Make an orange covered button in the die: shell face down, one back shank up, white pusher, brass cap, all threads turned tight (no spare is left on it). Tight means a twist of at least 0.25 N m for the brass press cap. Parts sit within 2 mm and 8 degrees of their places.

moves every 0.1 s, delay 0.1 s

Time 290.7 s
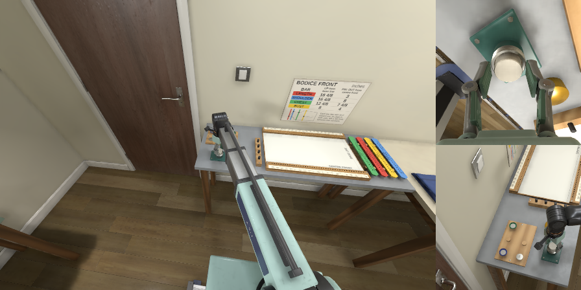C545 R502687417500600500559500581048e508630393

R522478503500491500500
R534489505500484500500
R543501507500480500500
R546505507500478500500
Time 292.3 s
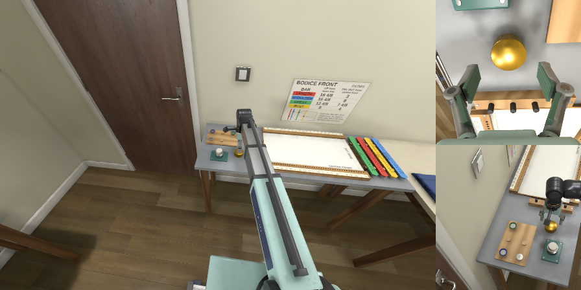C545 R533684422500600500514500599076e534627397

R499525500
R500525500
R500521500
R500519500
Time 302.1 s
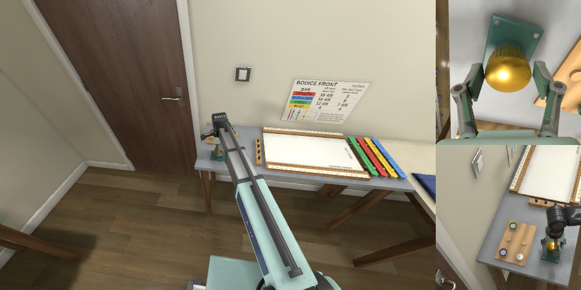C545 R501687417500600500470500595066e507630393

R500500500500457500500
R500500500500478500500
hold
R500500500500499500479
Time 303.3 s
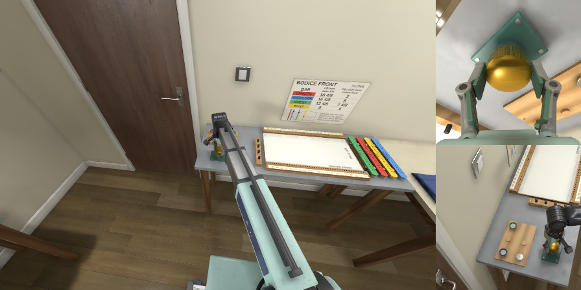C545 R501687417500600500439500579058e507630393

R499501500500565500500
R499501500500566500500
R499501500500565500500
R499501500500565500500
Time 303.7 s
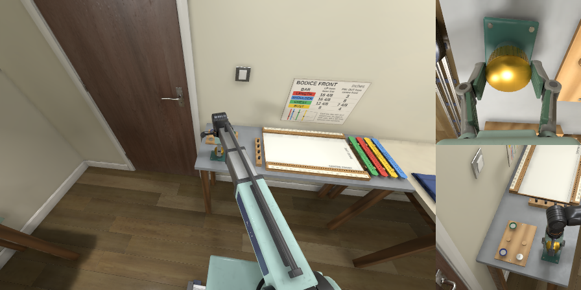C545 R501687417500600500511500599058e507630393

R499501499500565500500
R499501499500565500500
R499501499500565500500
R499501499500565500500
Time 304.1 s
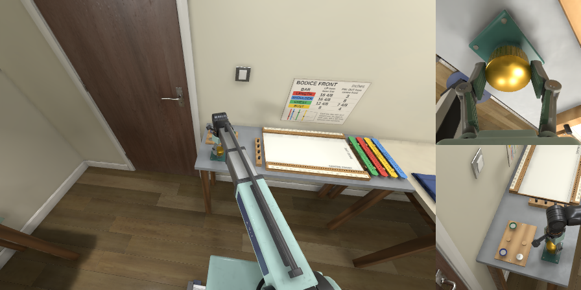C545 R501687417500600500578500562058e508630393

R499501499500565500500
R499501499500565500500
R499501499500565500500
R498501499500566500500
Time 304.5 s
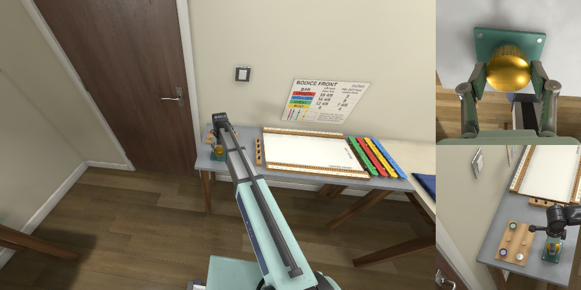C545 R502687417500600500599500489058e508630393

R498501499499566500500
R498501499499565500500
R498501499499565500500
R498501499499565500500
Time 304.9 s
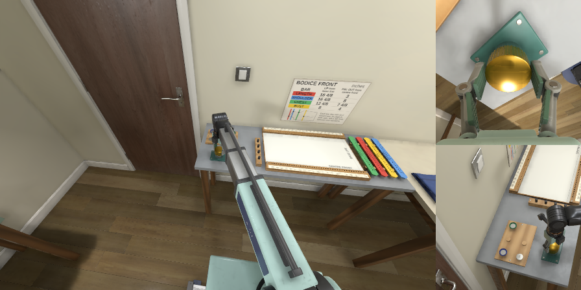C545 R502687417500600500562500422058e508630393

R498501499500565500500
R498501499500565500500
R498501500500565501500
R498501500500565501500
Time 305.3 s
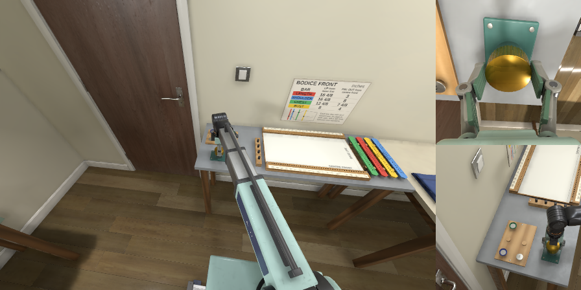C545 R502687417500600500489500401058e507630393

R498501500500565501500
R498501500500562501500
R498501500500543501500
R498500500500523501500
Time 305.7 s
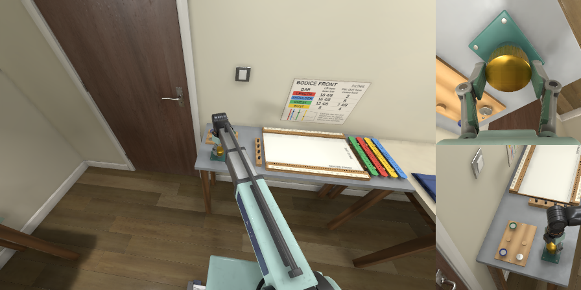C545 R502687417500600500422500437058e507630393

hold
hold
hold
R498500501500500501510
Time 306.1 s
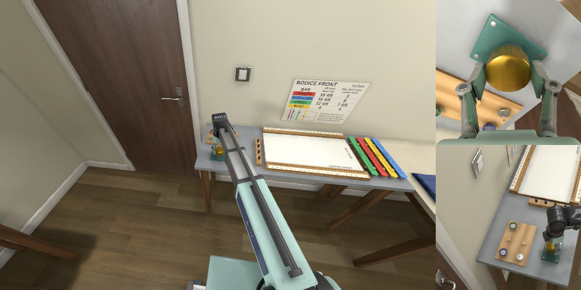C545 R502687417500600500411500454058e507630393

R498500501500500501508
hold
R500500500500500500500
R500500499500496500500
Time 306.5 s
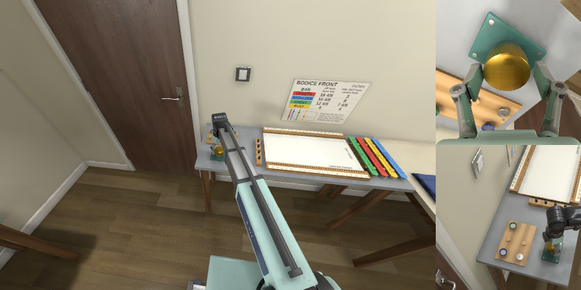C545 R501687417500600500411500454068e507630393

R500500499500478500500
R500500500500457500500
R500500500500442500500
R500500500500437500500
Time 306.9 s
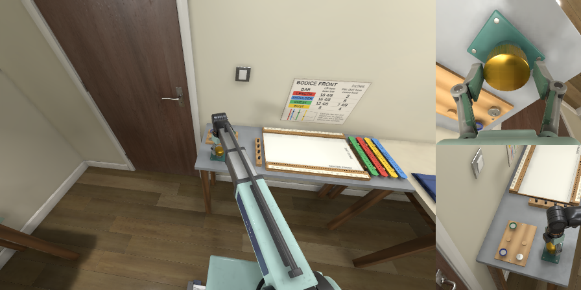C545 R501687417500600500424500435066e507630393

R500500500500436500500
R500500500500436500500
R500501500500436500500
R500501500500435500500
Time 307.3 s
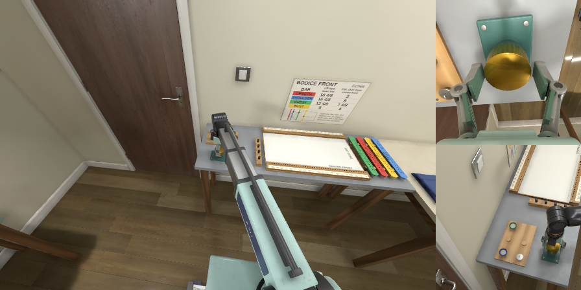C545 R501687417500600500491500400066e507630393

R500500500500435500500
R500500500500435500500
R500500500500436500500
R500500500500436500500
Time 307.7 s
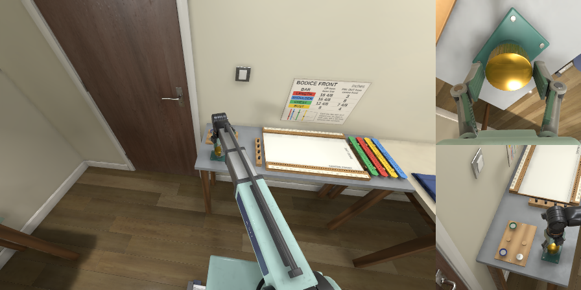C545 R501687417500600500564500423066e507630393

R500500500500436500500
R500500500500435500500
R500500500500435500500
R500500500500435500500
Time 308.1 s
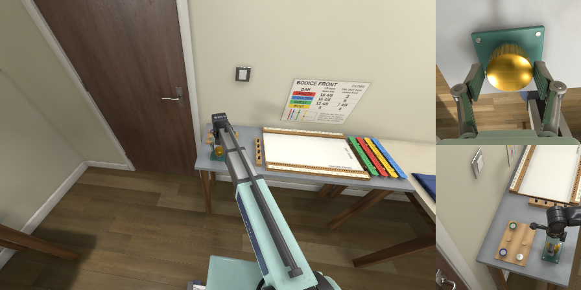C545 R501688417500600500598500481066e507630393

R500500500500436500500
R500500500500436500500
R500500500500436500500
R500500500500435500500
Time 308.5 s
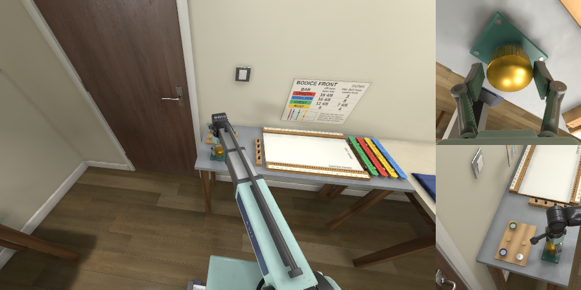C545 R501688417500600500583500556066e507630393

R500500500500435500500
R500500500500435500500
R500500500500436500500
R500500500500436500500
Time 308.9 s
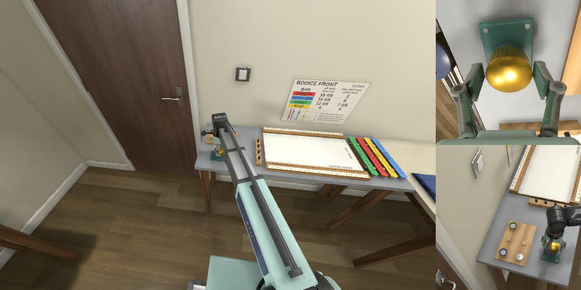C545 R501688417500600500519500598066e507630393

R500500500500436500500
R500500500500439500500
R500500500500457500500
R500500500500478500500
